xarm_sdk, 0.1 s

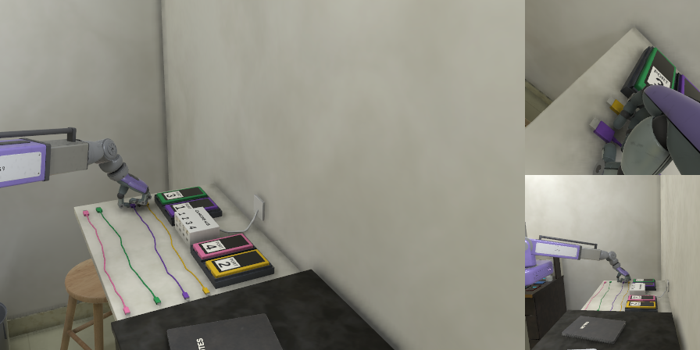R 596 383 -1, -14 -1 -99, 99 3 -14, 8, tips 17 29 104, 18 67 105, 6 36 87, -9 32 78, -18 32 70. Base. Camera 263 -1152 781, 42 82 -39, 89 -45 3
arm.set_servo_cartesian([595.9, 383.4, -0.6, -171.9, 0.1, 92.0])
arm.set_gripper_position(71)
arm.move_thumb(17.4, 28.5, 103.8)
arm.move_index(17.7, 66.6, 104.7)
arm.move_middle(6.4, 36.0, 87.1)
arm.move_ring(-8.6, 31.6, 78.2)
arm.move_little(-18.1, 32.1, 70.5)
base.move(0.0, 0.0, 0.0)

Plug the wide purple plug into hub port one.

arm.set_servo_cartesian([595.5, 384.0, -2.0, -171.9, 0.2, 92.0])
arm.set_gripper_position(76)
arm.move_thumb(17.8, 28.0, 103.9)
arm.move_index(16.7, 67.7, 105.8)
arm.move_middle(5.5, 36.5, 86.7)
arm.move_ring(-8.7, 31.1, 77.3)
arm.move_little(-18.2, 32.3, 71.0)
base.move(0.1, 0.2, 0.0)
